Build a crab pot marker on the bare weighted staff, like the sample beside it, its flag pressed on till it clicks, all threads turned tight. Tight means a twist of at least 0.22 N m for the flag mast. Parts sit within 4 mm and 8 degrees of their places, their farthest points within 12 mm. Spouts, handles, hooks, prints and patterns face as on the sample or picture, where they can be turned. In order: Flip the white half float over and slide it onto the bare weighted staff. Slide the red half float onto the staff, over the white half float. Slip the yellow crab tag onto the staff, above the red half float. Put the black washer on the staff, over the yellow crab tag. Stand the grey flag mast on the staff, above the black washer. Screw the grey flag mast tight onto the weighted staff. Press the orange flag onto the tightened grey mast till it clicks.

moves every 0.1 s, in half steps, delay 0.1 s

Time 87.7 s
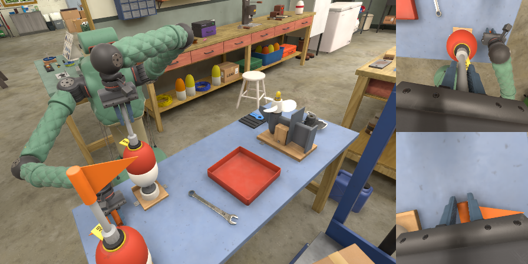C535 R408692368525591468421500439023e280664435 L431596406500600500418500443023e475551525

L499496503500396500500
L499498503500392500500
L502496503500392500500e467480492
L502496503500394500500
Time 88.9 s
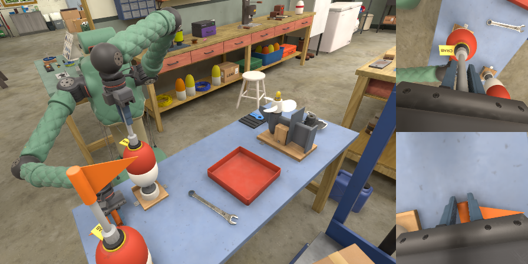C535 R408692368525591468421500439023e280664435 L431596406500600499573499432023e463535531

hold
hold
L502498503500500500494
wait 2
L499498503500546500500e504526476
L499498503500590500500
L502498503500604500500
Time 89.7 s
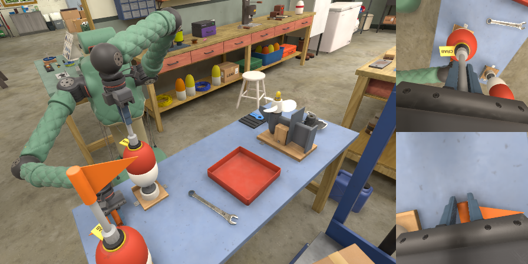C535 R408692368525591468421500439023e280664435 L431596406500600500563500422015e463536530

L502498503500606500500
L502498503500606500500
L499498503499606498500e515544472
L499498503499606498500
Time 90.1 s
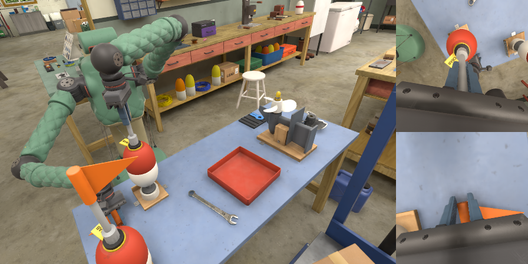C535 R408692368525591468421500439023e280664435 L431596406500600500489500401015e470543528

L501498502499606498500
L502498503500606500500
L502498503499606498500e510540475
L502498503499606498500
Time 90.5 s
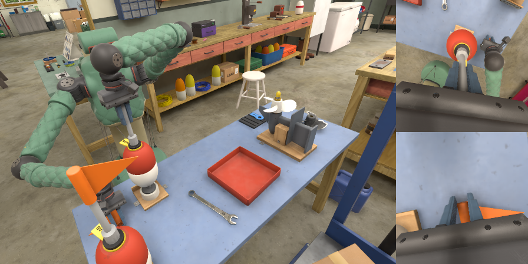C535 R408692368525591468421500439023e280664435 L431596406500600500421500439015e475550526

L501498502499606498500
L501498502497606499500e506540475
L502498503498606501500
L502498503498608501500
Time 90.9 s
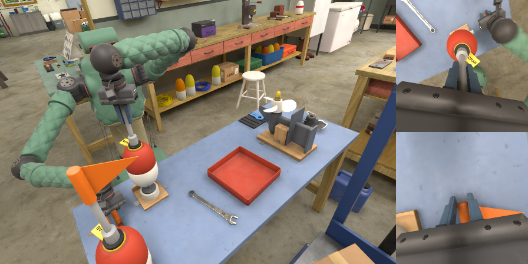C535 R408692368525591468421500439023e280664435 L431596406500600500401500513015e478556524

L501498502498606501500e504536476
L499498503498608501500
L499498503498608501500
L499498503498608501500
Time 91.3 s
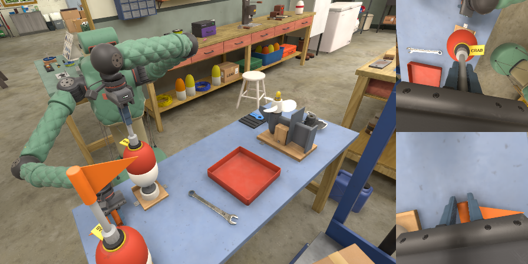C535 R408692368525591468421500439023e280664435 L431596406500600500441500581015e480562522

L501498502498606501500e499532479
L501498502498608501500
L499498503500606500500
L499498503500608500500
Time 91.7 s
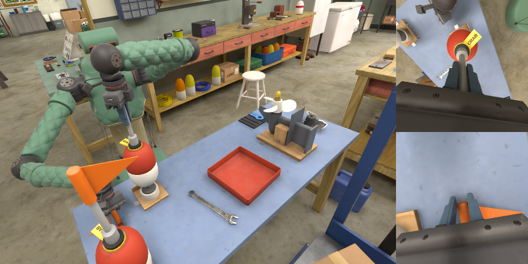C535 R408692368525591467421500439023e280664435 L431596406500600500517500598015e482567520

L502498503500606500500e496526482
L502498503500608500500
L502498503500606500500
L501498502500606500500
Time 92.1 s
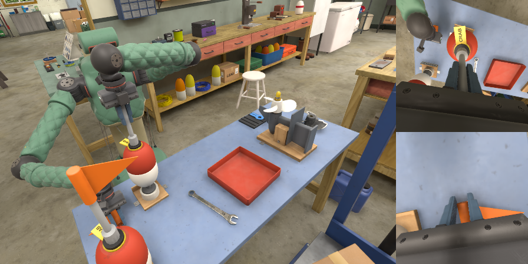C535 R408692368525591468421500439023e280664435 L431596406500600500588500547015e483572518

L499498503500598500510
L499498503500562500508
L500498504500522500500
hold
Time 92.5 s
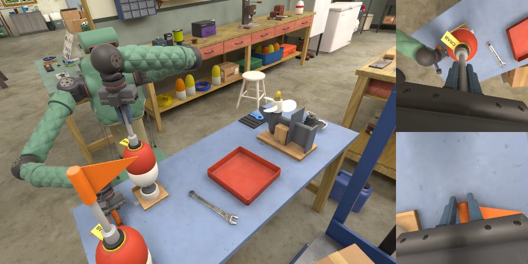C535 R408692368525591468421500439023e280664435 L431596406500600500600500492017e484575517

L501498502500492500500
L501498502500456500500e489496493
L499496503500418500500
L500494504500402500500
